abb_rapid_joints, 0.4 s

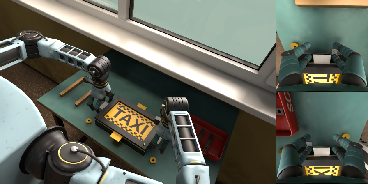R joints 67 78 -71 116 -96 88 37, 412 -339 43, 0 0 -100, -100 -1 0, 55, tips 19 -36 131, 19 35 131, -19 36 131, -19 -36 131. L joints 82 14 -89 96 -98 90 83, 411 -23 40, 0 0 -100, 100 2 0, 56, tips 19 36 131, 19 -36 131, -19 -36 131, -19 36 131. Torso joints 574. Base. Camera -11 -420 731, 62 32 -72, 55 -83 10
T_ROB_R: MoveAbsJ [66.7,77.9,-71.3,115.6,-96.1,88.2,36.6], vmax, fine, tool0;
T_ROB_R: g_MoveTo 55.5;
T_ROB_R: Set_thumb [18.9,-36.2,131.4];
T_ROB_R: Set_index [18.6,35.5,131.2];
T_ROB_R: Set_middle [-18.6,35.9,130.7];
T_ROB_R: Set_ring [-18.6,-36.2,130.8];
T_ROB_L: MoveAbsJ [81.9,14.1,-88.6,96.4,-97.8,90.1,83.1], vmax, fine, tool0;
T_ROB_L: g_MoveTo 55.6;
T_ROB_L: Set_thumb [18.8,36.0,130.9];
T_ROB_L: Set_index [18.6,-35.8,131.0];
T_ROB_L: Set_middle [-18.6,-36.4,131.2];
T_ROB_L: Set_ring [-18.6,35.9,131.2];
Set_torso [573.8];
Set_base [0.0,0.0,0.0];

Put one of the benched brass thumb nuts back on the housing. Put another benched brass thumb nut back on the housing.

T_ROB_R: MoveAbsJ [71.2,79.6,-66.5,117.6,-90.7,95.8,25.3], vmax, fine, tool0;
T_ROB_R: g_MoveTo 56.0;
T_ROB_R: Set_thumb [18.8,-36.4,131.4];
T_ROB_R: Set_index [18.6,35.9,131.2];
T_ROB_R: Set_middle [-18.6,36.2,130.4];
T_ROB_R: Set_ring [-18.6,-36.4,130.7];
T_ROB_L: MoveAbsJ [87.0,14.4,-83.9,98.6,-92.0,95.7,74.8], vmax, fine, tool0;
T_ROB_L: g_MoveTo 56.4;
T_ROB_L: Set_thumb [18.8,36.5,130.8];
T_ROB_L: Set_index [18.6,-36.4,130.9];
T_ROB_L: Set_middle [-18.6,-36.3,130.6];
T_ROB_L: Set_ring [-18.6,35.8,131.3];
Set_base [0.0,-0.1,0.0];
